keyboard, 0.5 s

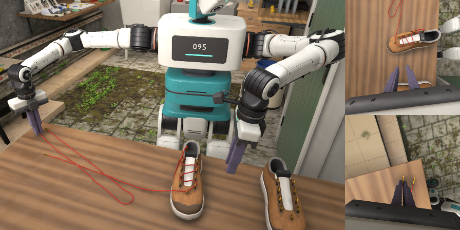R -548 674 907, 0 100 0, 65 0 76, 5. L 170 529 561, -14 99 2, 13 0 99, 24. Base. Camera 695, 1 54 84, 100 -1 0

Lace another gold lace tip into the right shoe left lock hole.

R> a18 r58 s25 q4 z2
